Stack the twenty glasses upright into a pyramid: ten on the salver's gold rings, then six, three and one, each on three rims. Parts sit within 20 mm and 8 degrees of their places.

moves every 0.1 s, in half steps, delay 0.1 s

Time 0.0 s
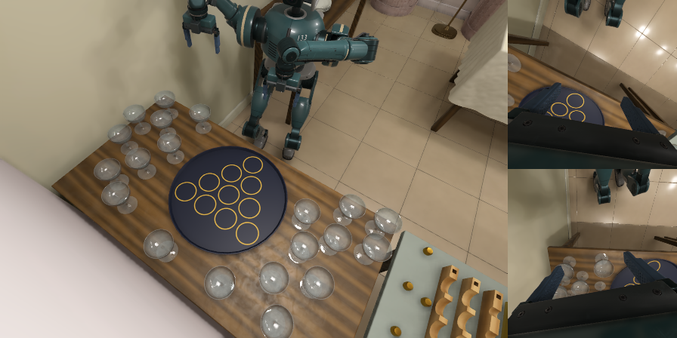C559 R448660484500600500595500468110e435622556 L525680434500600500595500469110e596637456

hold
E510503
E535509
E568518
E599526
E617531
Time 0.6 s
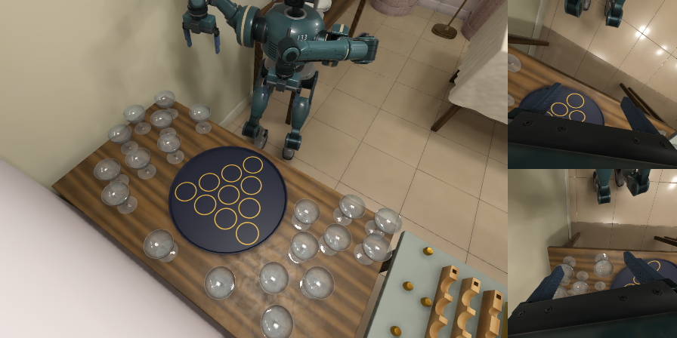C559 R448660484500600500595500468110e435622556 L525680435500600500595500469110e596637456

E617531
E599526
E565517
hold
hold
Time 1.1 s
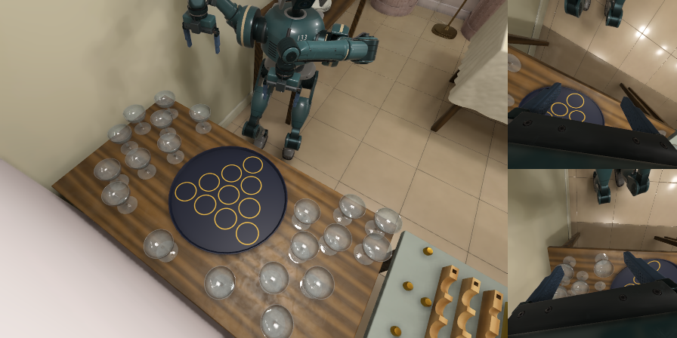C559 R448660484500600500595500468110e435622556 L525680435500600500595500469110e596637456

hold
hold
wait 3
E486500
E458500
E425500
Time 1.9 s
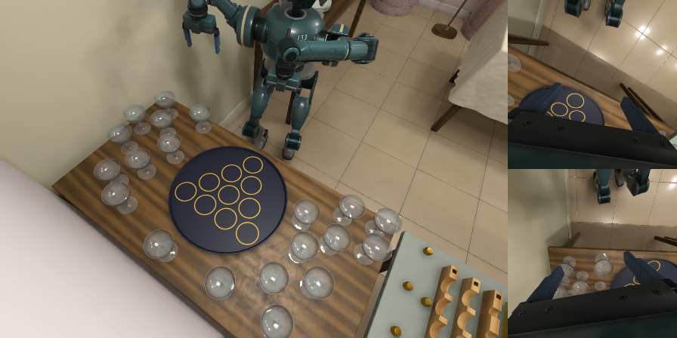C559 R448660484500600500595500468110e435622556 L525680435500600500595500469110e596637456

E401500
E396500
E413500
E445500
hold
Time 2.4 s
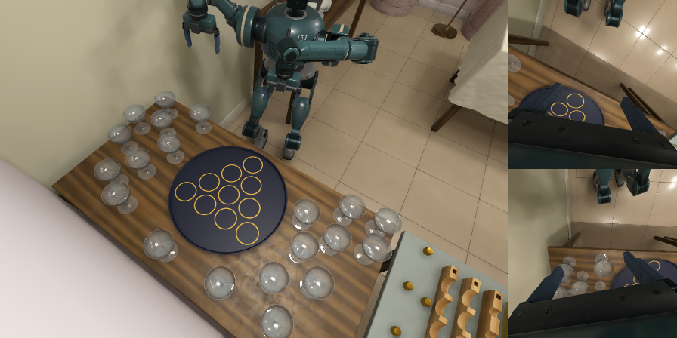C559 R448660484500600500595500468110e435622556 L525680434500600500595500469110e596637456

hold
hold
hold
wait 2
R500498500 L500498500
R500492500e500492500 L500492500e500492500
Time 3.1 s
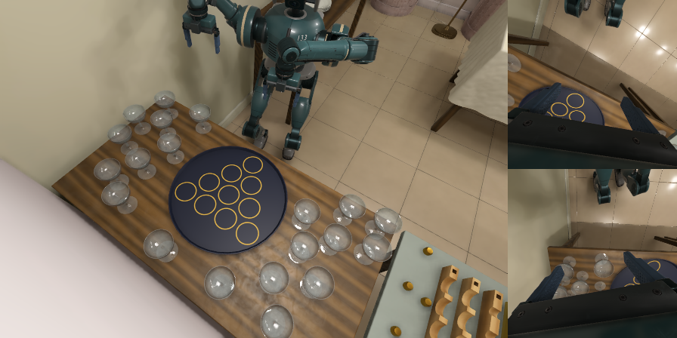C559 R448660484500600500595500468110e435622556 L525680434500600500595500469110e596637456

R500478500e500478500 L500478500e500478500
R500462500e500464500 L500462500e500464500
R500452500e502456499 L500452500e498456501
R500450500e502454499 L500450500e499454503
R500452500e502456499 L500452500e499456503
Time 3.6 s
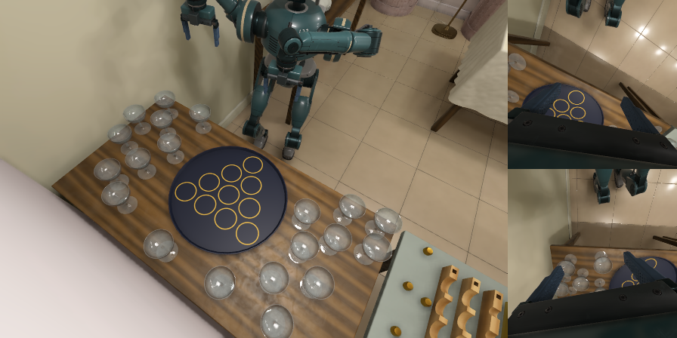C559 R448651484500600500595500468110e435615556 L525671434500600500595500469110e596630456

R500456500e500458500 L500456500e500458500
R500460500e500458500 L500460500e500458500
R500460500e500458500 L500460500e500458500
R500460500e500460500 L500460500e500460500
R500462500e498462501 L500462500e500462500
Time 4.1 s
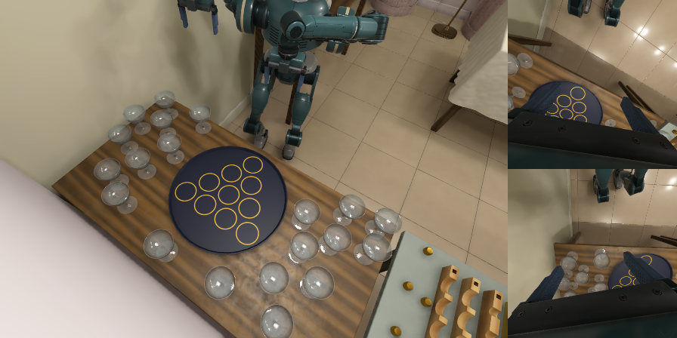C559 R448639484500600500595500468110e435604556 L525660434500600500595500469110e596618457

R500462500e500460500 L500462500e500462500
R500464500e500460500 L500462500e500462500
R500472500e496464501 L500472500e501464497
R500486500e494478502 L500486500e503478497
hold
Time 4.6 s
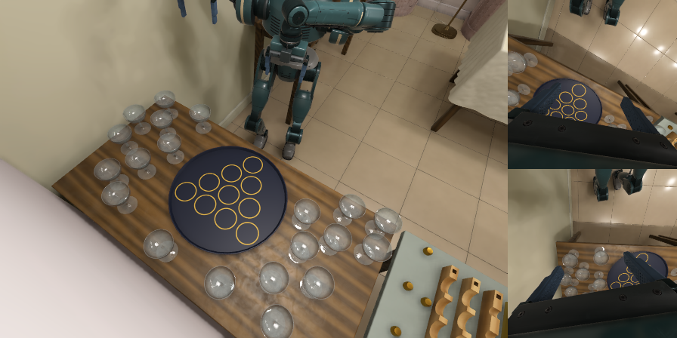C559 R448630484500600500595500468110e435593556 L525651435500600500595500469110e596608457

hold
hold
hold
hold
B503502498
B509507493
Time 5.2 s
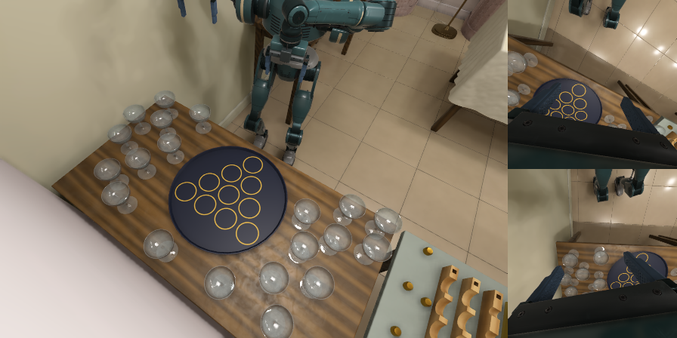C559 R448630484500600500595500468110e434592556 L525651434500600500595500469110e596607456

B517514487
B525520482
B532525477
B537529473
B540532470
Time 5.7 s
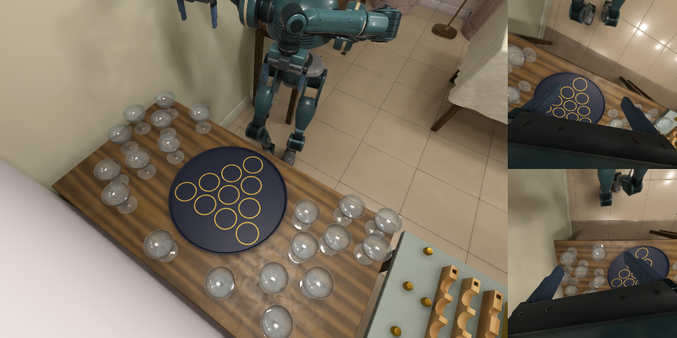C559 R449630476500600500593500462110e439592550 L523651422500600500593500463110e596607442

B543534468
B544534467
B543534468
B541532470
B538529472
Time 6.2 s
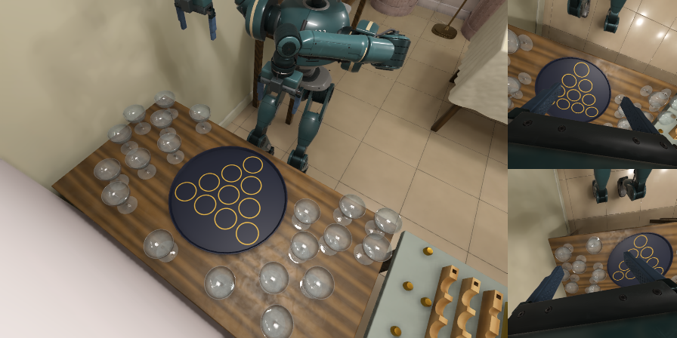C559 R450630460500600500587500452110e449592535 L517651398500600500588500452110e592607409

B533525475
B526521480
B519516486
B512510491
hold
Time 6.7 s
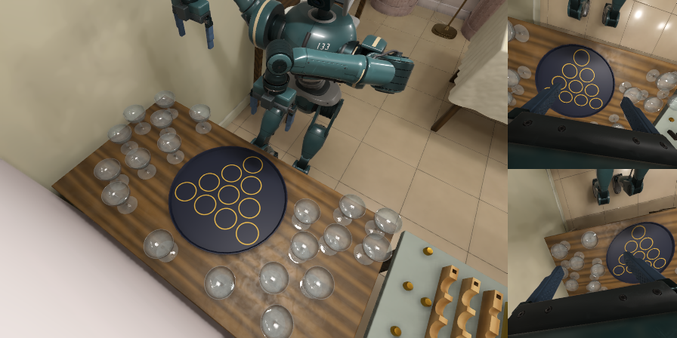C559 R449630450500600500584500445110e455592524 L511651383500600500584500445110e586607387

hold
hold
hold
hold
hold
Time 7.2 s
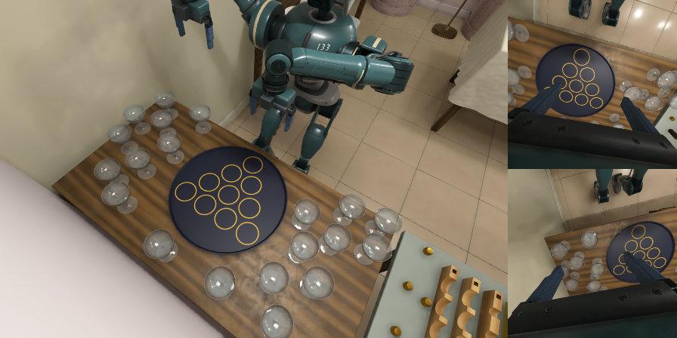C559 R449630450500600500583500445110e455592523 L511651382500600500584500445110e586607385

hold
hold
L497502502501500502500
L491506508506502506500
L484512515511502510500
L476514522517502515500
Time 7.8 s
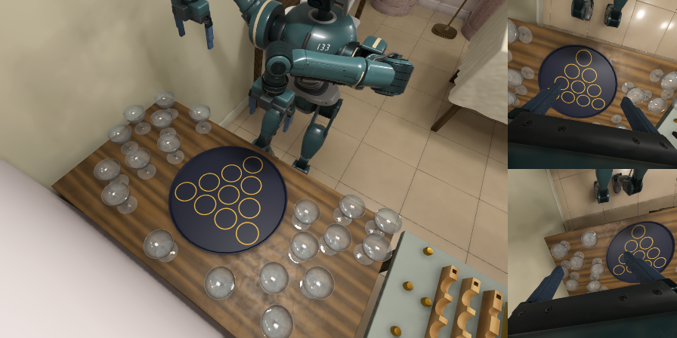C559 R449630450500600500583500445110e455592523 L510651384497600503583504445110e586608385

L470516531523502521500
L464516540527502528500e514528481
L458512546532502531500e517532479
L454504551540500536500e518540476
L453494552545496540500e522546476
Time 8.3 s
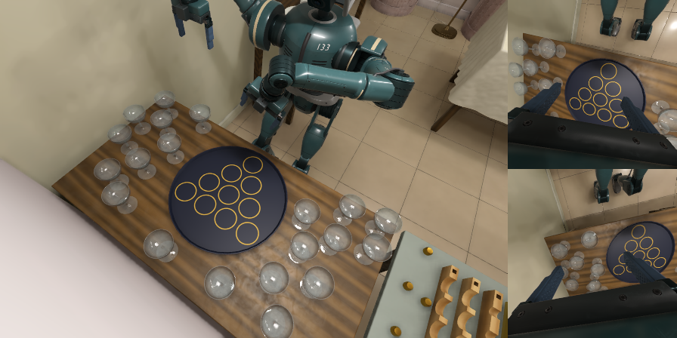C559 R449630450500600500583500445110e455592523 L500655394475593528578536448110e588615380

L453480549549490542500
L453466542553486544500
L457452530555480545500e535564477
L464440514560474545500e536560482
L471430495562470543500e542568484
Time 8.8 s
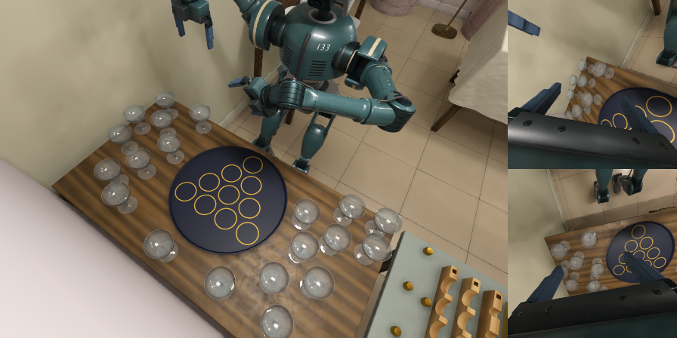C559 R449630450500600500583500445110e455592523 L488646405438554558558580486110e595629374

L479428471563464542500e545572488
L490430444566458539500e548568493
L504436421566454536500e554568498
L517450401565450530500
L529468383566446524500
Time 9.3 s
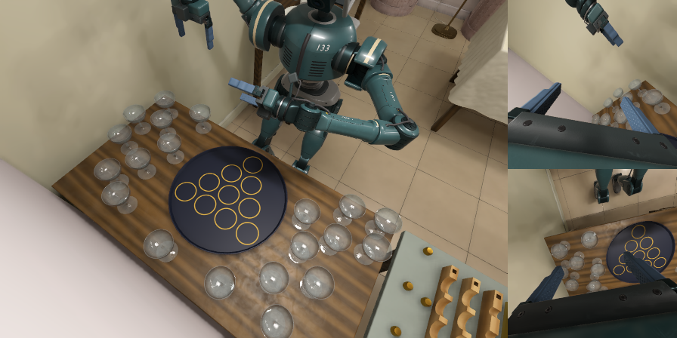C559 R449630450500600500583500445110e455593523 L486629391409494542519583553110e608647371

L543488372564444518500
L554510367561444513500
L564530370559444507500e558542520
L573552377559446502500e556542523
L581570390553448497500e554536525
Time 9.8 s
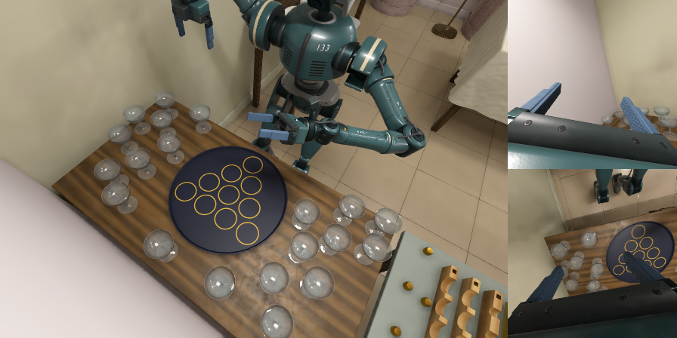C559 R449630450500600500583500445110e455593523 L499630357405475481473540588110e623661374

L585580404549450492500e550532525
L589584421546452489500e547522524
L588588438542456487500e544514524
L587588453541460486500e541510523
L581582467535464484500e533510521
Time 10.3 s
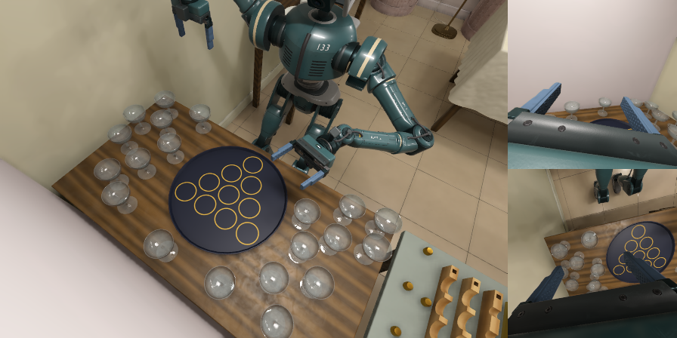C559 R449630450500600500583500445110e455593523 L523653336422502437437507577110e637669381

L577574479530468483500e529506519
L571566488527472483500e527500516
L561558494523478485500e523498514
L549546499518482488500e519500511
L539536501515486490500e513500508
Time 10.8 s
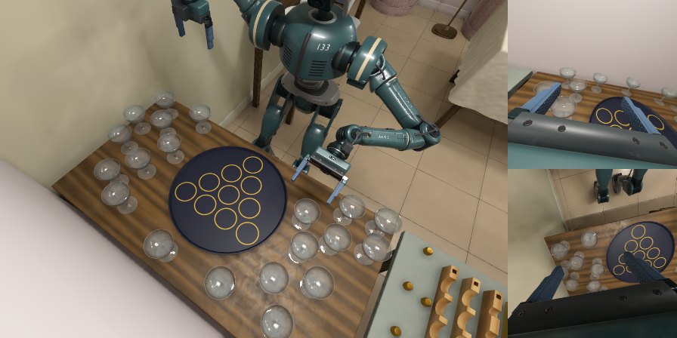C559 R449630450500600500583500445110e455592523 L542671332443530423420500560110e645670386

L528524503510490493500e509500506
L517514501505494497500
L507506500
hold
hold
hold
